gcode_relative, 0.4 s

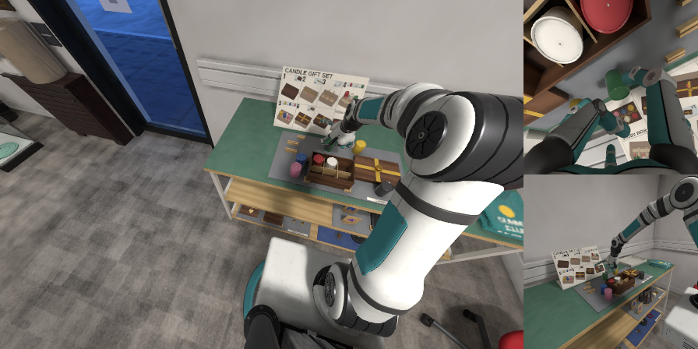R 657 38 107, 36 3 -93, 93 7 36, 158, tips 0 29 106, 37 -12 147, 69 96 129, -69 95 129, -37 -12 146. Base. Camera 10 206 697, 54 15 -83, 27 -96 0

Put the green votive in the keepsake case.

G91 G1 X40.2 Y3.0 Z-4.6 A-0.2 B3.9 C-8.1 S158.1
